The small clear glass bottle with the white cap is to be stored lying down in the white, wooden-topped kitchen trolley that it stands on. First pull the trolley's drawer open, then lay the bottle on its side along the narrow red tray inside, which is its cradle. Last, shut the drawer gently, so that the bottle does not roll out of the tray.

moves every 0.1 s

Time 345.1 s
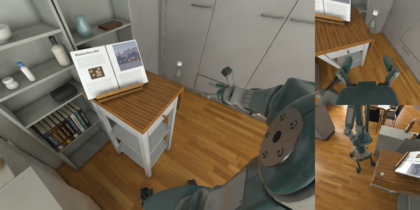C548 R558596361460544580583480553069

R480547509499492505490
R480547509499492505500
R481547509499492504495
R481547509499492504500
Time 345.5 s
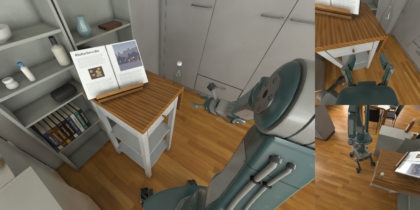C548 R548619365446542573576488564055

R480546509499492505494
R479546509499492505500
R479547508499492505495
R480547508499492505500
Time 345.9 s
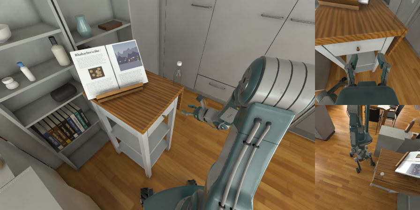C548 R539641370434538565569494573046

R480546508499492504497
R482541507499493504500
R485536506499494504500
R488527504500496503500
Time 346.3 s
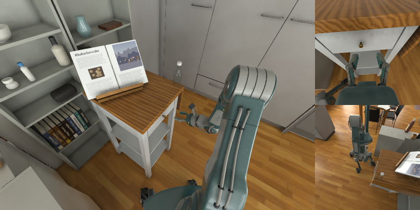C548 R532659373426535557561499579044

R492517502500497502500
R496508501
hold
R500499499
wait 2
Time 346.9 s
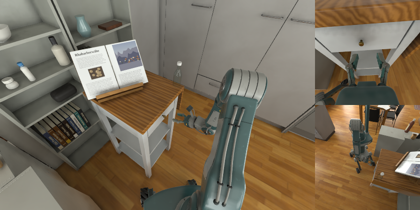C548 R530662374424534556560500580044

hold
R500498499
R500497498
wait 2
R499499500500500500497
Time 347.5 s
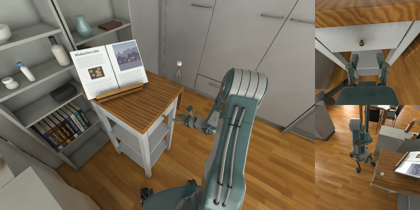C548 R530662373424534556560500580044

R493501501
R486503502500499500494
R479506504
R476508506500500500497
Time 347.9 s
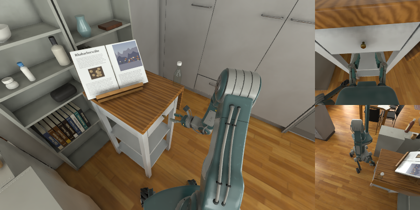C548 R524664375424534555559500581036

R478507506500500500500
R482505506500500500497
R485505506
R487504506501499500497
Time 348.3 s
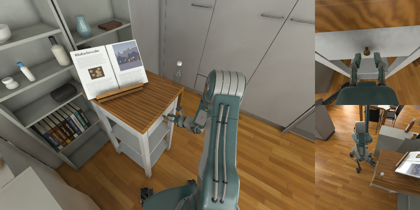C548 R517667377424534555559501581031

R489503506
R491502504500500500500
R496501502
hold
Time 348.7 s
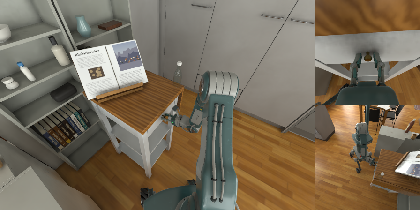C548 R512669380424534555558500581028

hold
R500498499500500500472
hold
hold
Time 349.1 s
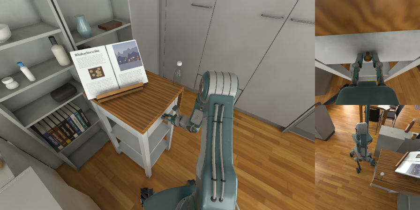C548 R512669380424534555559500581017

hold
hold
hold
R506498494
R513498489
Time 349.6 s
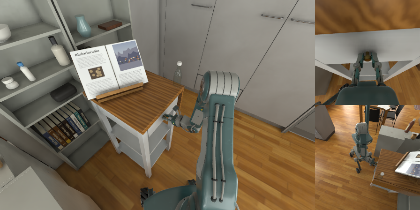C548 R514669379424534555558500581017

R522498483
R529498478
R535499473
R539499471
